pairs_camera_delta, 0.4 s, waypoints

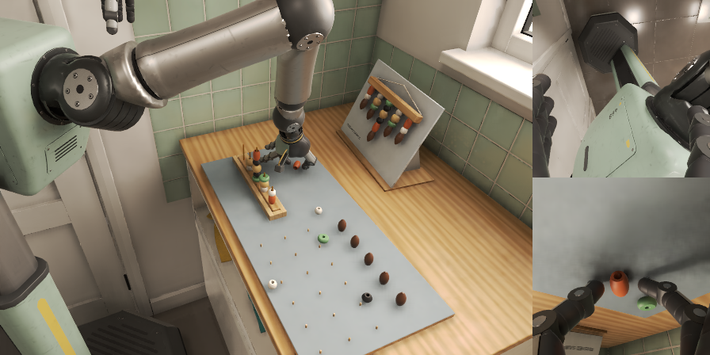R 86 -42 1166, 14 44 89, -92 -27 28, 33, tips 0 -26 145, 23 98 133, 0 24 146, -23 97 134. L -284 -300 764, -11 88 46, 23 47 -85, 126, tips 0 76 145, 23 -74 147, 0 -74 147, -23 -74 147. Camera 728, 1 -78 -63

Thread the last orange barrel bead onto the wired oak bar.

R: position x=+0 y=+3 z=+3 rotation rx=+0.0 ry=-0.1 rz=+0.0 grip=-19 thumb thumb_x=+0 thumb_y=+11 thumb_z=+0 index index_x=+0 index_y=+5 index_z=-4 middle middle_x=+0 middle_y=-11 middle_z=+0 ring ring_x=+0 ring_y=+6 ring_z=-5 | L: position x=+0 y=+0 z=+0
